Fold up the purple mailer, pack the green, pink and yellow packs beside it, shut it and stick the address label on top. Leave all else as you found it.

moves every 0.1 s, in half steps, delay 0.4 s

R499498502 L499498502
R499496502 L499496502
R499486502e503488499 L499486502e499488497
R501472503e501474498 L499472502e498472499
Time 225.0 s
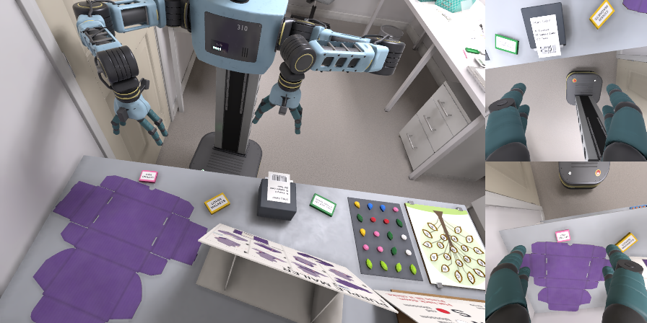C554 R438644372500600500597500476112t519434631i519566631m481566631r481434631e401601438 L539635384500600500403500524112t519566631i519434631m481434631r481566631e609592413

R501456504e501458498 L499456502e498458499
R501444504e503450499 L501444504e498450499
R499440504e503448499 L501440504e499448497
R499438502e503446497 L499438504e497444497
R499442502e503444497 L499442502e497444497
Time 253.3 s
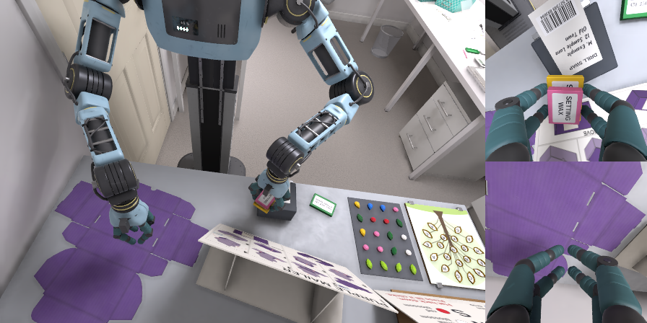C554 R445672306502598481600500509004t519490631i519510631m481510631r481490632e409616385 L537671335499600500583501444044t519529630i519468631m481469631r481529631e587608391

L610504470498472499500
L602512470498476499500
L586532468499482497500
L567552469499486497500
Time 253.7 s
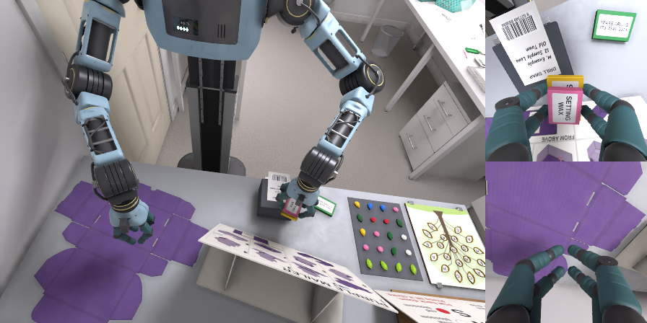C554 R445672306502598481600500509004t519490631i519510631m481510631r481490632e409616385 L557671329500600500591500459044t519529630i519468631m481469631r481529631e593603395

L546574468
L530586472
L518584476
L509574484
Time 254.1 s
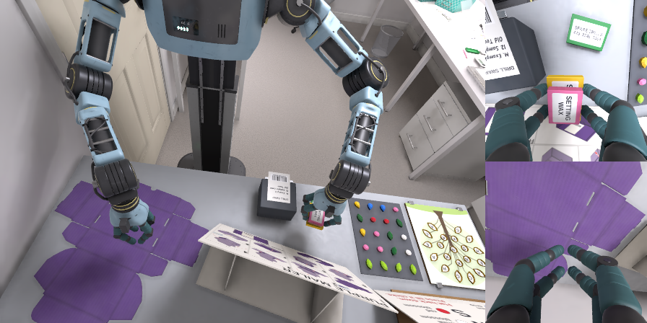C554 R445672306502598481600500509004t519490631i519510631m481510631r481490632e409616385 L574674324500600500596500472044t519529630i519468631m481469631r481529631e595601396

L504558493
L499544497
L496530501
L497520501
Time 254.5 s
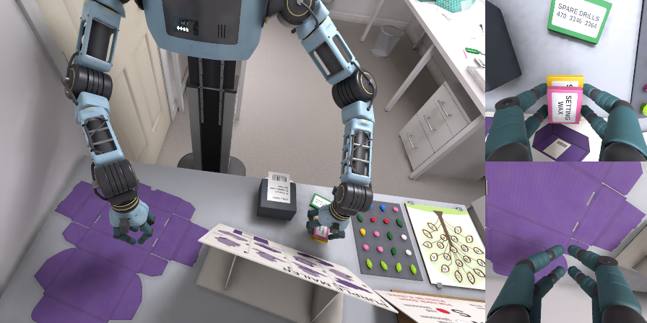C554 R445673306502598481600500509004t519490631i519510631m481510631r481490632e409616385 L580688319500600501597501474044t519529630i519468631m481469631r481529631e588607391

L497512501
hold
hold
L497498503500500500500
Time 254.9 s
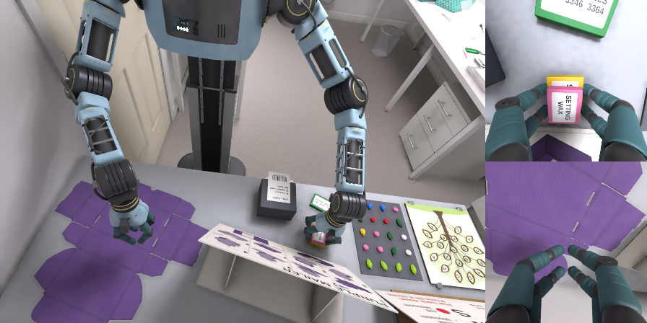C554 R445672306502598481600500509004t519490631i519510631m481510631r481490632e409616385 L581696318500600500597500474044t519529630i519468631m481469631r481529631e583610388

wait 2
Re512504502
Re529516509
Re543526516
Re553528519
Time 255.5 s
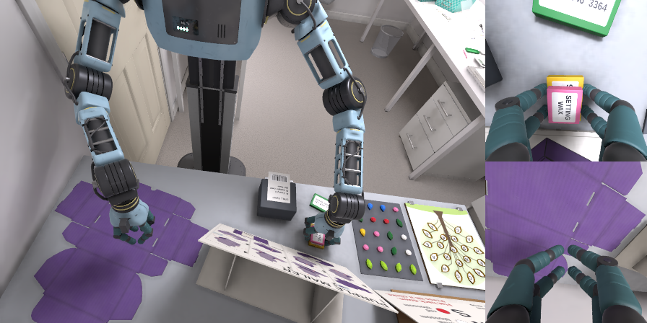C554 R445673306502598481600500509004t519490631i519510631m481510631r481490632e409616385 L581697318500600500597500474044t519529630i519468631m481469631r481529631e582611388

Re559526519
Re554520515
hold
hold
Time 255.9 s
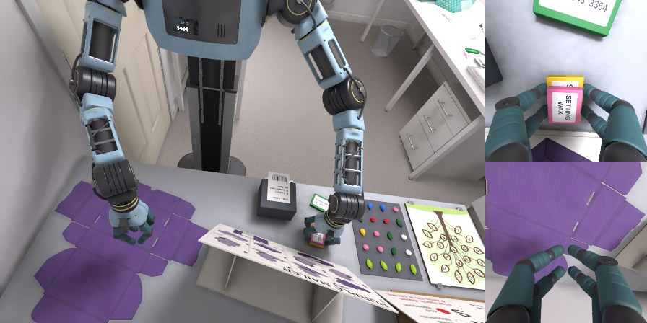C554 R445672306502598481600500509004t519490631i519510631m481510631r481490632e412618386 L581697318500600500597500474044t519529630i519468631m481469631r481529631e582611388

hold
hold
hold
hold
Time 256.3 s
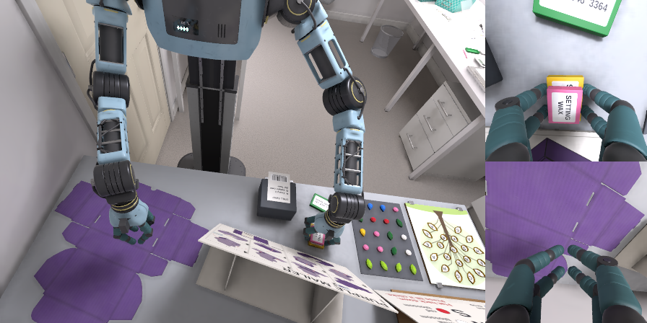C554 R445673306502598481600499509004t519490631i519510631m481510631r481490632e420622389 L581697318500600500597500474044t519529630i519468631m481469631r481529631e582611388

R491498495496502499500e504500501
R471494480487508494500e504506508
R436492463476516488500e503514518
R391492453466526487500e501522530
R339498457459536491500e500530540
R293506476458544501500e499532548
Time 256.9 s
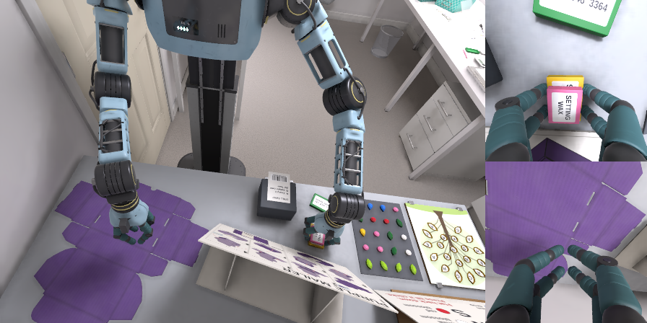C554 R445672306502598481600500509004t519490631i519510631m481510631r481490632e421622390 L581697318500600500597500474044t519529630i519468631m481469631r481529631e582611388

R267518508461548511500e498532552
R270524536471546520500e499528548
R306524549479540521500e502524540
R368518544488528517500e502516526
